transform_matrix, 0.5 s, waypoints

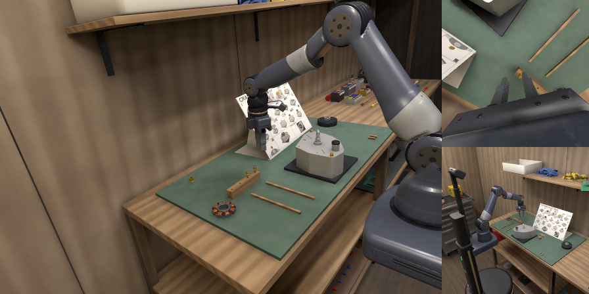R 577 -7 147, 0 -1 -100, -84 55 0, 30. Base. Camera -8 766 581, 66 -64 -40, -73 -67 -13
matrix: -0.549 -0.836 0.001 0.577 -0.836 0.549 -0.007 -0.007 0.005 -0.005 -1.000 0.147; gripper: 0.030
base: 0.000 0.000 0.000

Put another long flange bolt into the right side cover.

matrix: -0.507 -0.862 -0.003 0.593 -0.862 0.507 0.003 0.067 -0.001 0.004 -1.000 0.113
